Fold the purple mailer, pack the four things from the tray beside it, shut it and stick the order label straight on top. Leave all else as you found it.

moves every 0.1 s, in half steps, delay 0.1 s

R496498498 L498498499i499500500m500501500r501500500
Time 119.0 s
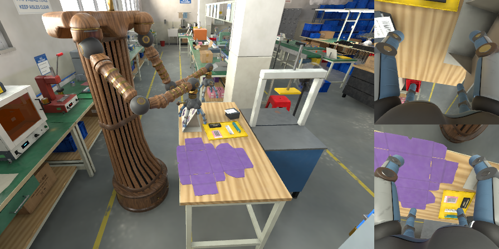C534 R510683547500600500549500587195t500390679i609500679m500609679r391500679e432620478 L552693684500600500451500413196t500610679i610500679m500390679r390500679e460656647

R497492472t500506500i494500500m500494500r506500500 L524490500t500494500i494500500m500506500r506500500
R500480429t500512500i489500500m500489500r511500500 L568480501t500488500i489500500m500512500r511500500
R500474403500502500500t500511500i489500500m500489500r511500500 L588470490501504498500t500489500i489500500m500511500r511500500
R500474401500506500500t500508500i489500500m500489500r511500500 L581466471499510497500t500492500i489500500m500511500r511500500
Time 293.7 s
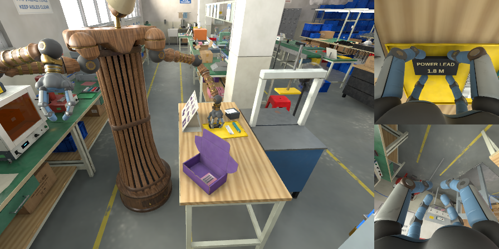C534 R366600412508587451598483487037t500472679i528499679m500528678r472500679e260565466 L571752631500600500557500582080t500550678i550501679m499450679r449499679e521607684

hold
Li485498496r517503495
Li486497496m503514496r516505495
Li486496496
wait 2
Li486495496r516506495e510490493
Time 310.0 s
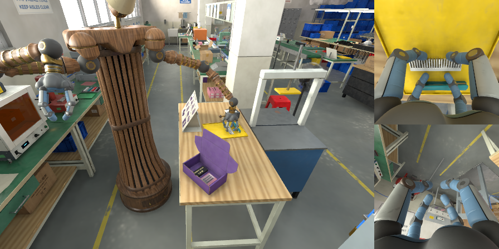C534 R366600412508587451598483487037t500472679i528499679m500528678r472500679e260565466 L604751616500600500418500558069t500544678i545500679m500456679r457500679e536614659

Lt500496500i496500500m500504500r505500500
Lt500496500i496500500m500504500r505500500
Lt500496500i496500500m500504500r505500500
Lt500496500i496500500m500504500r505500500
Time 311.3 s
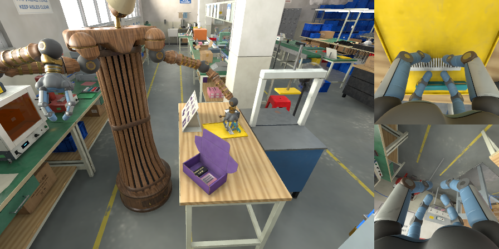C534 R366600412508587451598483487037t500472679i528499679m500528678r472500679e260565466 L604751616500600500418500558046t500534678i535503678m497468678r469496679e536614659

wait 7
L497496501
L497492501
L499490502
L499484502
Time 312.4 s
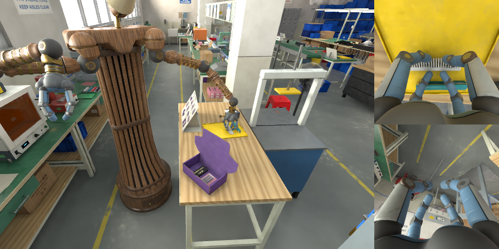C534 R366600412508587451598483487037t500472679i528499679m500528678r472500679e260565466 L603751616500600500418500558046t500534678i535503678m497468678r469496679e536613659

L499452502e504462515
L499418502e509436524
L497400501e503428532
L496398500e499430530
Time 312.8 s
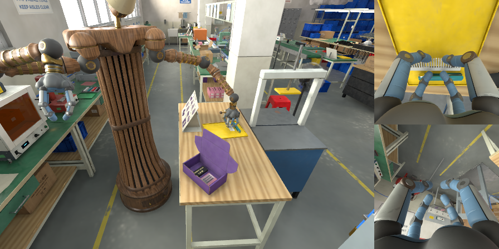C534 R366600412508587451598483487037t500472679i528499679m500528678r472500679e260565466 L604736616501600500418500558046t500534678i534503678m497468678r469496679e537601665

L497398501e500432524
L498400499e500430520
L493404497e494436522
L484406491e493436519
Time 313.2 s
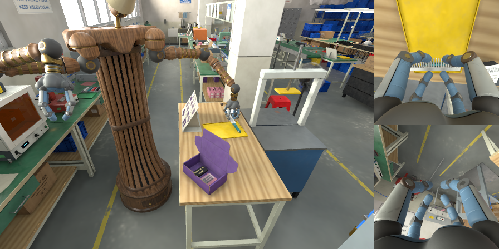C534 R366600412508587451598483487037t500472679i528499679m500528678r472500679e260565466 L603715616501600500418500558046t500534678i534503678m497468678r469496679e536586671

L461418475499498502500e492438516
L439434461e492442512
L420456450499496502500e495456506
L413472445499494502500e497464501
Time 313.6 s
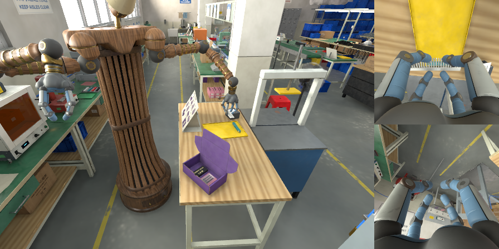C534 R366600412508587451598483487037t500472679i528499679m500528678r472500679e260565466 L591700608501600500417500556046t500534678i534503678m497468678r469496679e534573674

L410488443499494502500e503478495
L409494440499494502500e508488488
L410498441499492502500e509492484
L408500442499492502500e511498481
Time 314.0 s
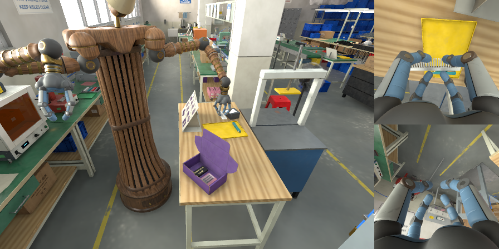C534 R366600412508587451598483487037t500472679i528499679m500528678r472500679e260564466 L574699597501600500415500552046t500534678i534503678m497468678r469496679e534569673

L408500442499492502500e514504480
L410496443500492500500e516504479
L410500443499492502500e519510473
L410502443499492502500e520522465
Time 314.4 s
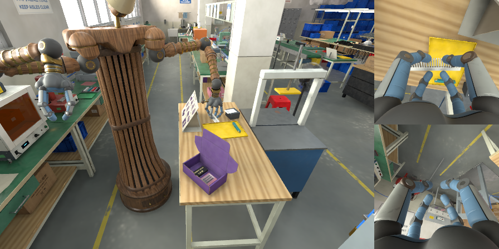C534 R365600412508587451598483487037t500472679i528499679m500528678r472500679e260564466 L552699583500600500411500546046t500534678i534503678m497468678r469496679e538569668

L411498444499492502500e521522464
L410496443499492502500
L410498443499492502500
L410500443499492502500e527536446
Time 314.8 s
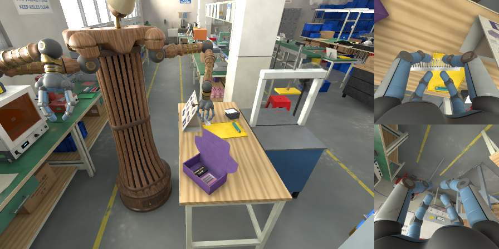C534 R365600412508587451598483487037t500472679i528499679m500528678r472500679e260565466 L533699570500600500408500540046t500534678i534503678m497468678r469496679e542576660

L410498443500494500500
L410500443500494500500
L410500443499492502500
L411498444499492502500e522548424
